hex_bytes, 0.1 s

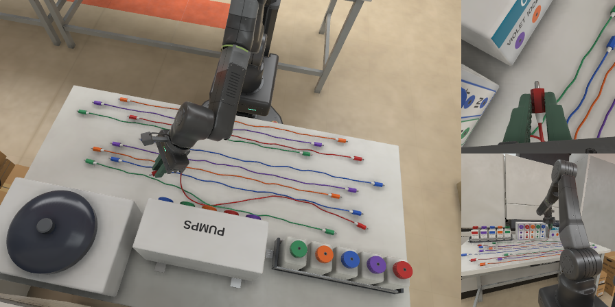R -157 830 374, -47 86 -20, -40 0 92, 14. Base. Camera 972, 5 89 46, 100 -6 0

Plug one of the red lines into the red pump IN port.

71A703789888805711FFF800800800
